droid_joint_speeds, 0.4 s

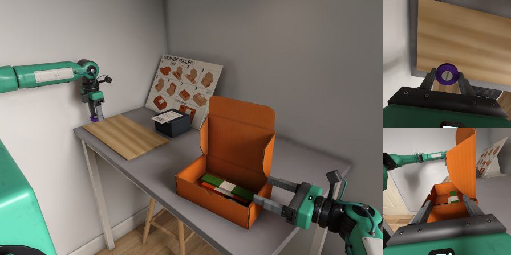R joints 53 43 -59 80 -28 69 -90, 621 -136 81, -15 99 -3, 99 15 0, 80. L joints 112 77 -116 80 -85 87 1, 541 651 77, 0 0 -100, 0 -100 0, 55. Torso joints 516. Base. Camera 122 -395 525, 62 65 -44, 72 -69 -2

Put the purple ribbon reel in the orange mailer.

[0.00, 0.00, 0.00, 0.00, 0.00, 0.00, 0.00, 0.27, -0.02, -0.02, 0.14, 0.65, -0.03, 0.05, 0.76, 0.53, 0.000, 0.000, 0.000, 0.000]
